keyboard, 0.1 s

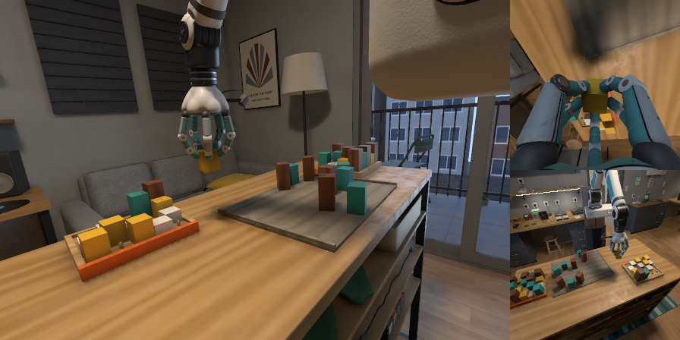R -118 73 577, -7 99 9, -43 5 -90, 39, tips 0 -26 146, 25 -9 145, 16 22 146, -18 24 146, -25 -8 146. Base. Camera 257, -2 22 98, 100 8 0

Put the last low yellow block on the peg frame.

> a27 f2 s5 q2 x15 index 1 1 1
